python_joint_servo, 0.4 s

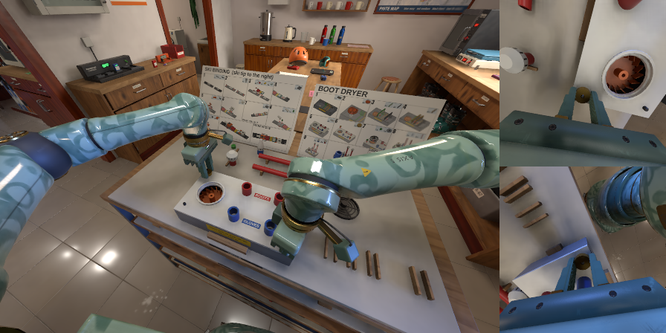R joints 104 21 -101 127 -119 95 12, 323 -46 95, -1 1 -100, -90 43 1, 25. L joints 88 44 -81 97 120 -112 -10, 513 219 97, 1 -2 -100, -99 16 -1, 25. Torso joints 312. Base. Camera 157 15 491, 71 12 -70, 17 -98 0
right.servo_j([1.815, 0.372, -1.764, 2.214, -2.076, 1.650, 0.205])
right.gripper.move(0.025)
left.servo_j([1.540, 0.760, -1.411, 1.696, 2.098, -1.956, -0.174])
left.gripper.move(0.025)
torso.move(0.312)
base.move(0.000, 0.000, 0.000)

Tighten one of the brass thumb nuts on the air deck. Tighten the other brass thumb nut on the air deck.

right.servo_j([1.779, 0.376, -1.730, 2.211, -2.104, 1.708, 0.505])
right.gripper.move(0.019)
left.servo_j([1.502, 0.755, -1.361, 1.699, 2.082, -1.993, -0.486])
left.gripper.move(0.020)
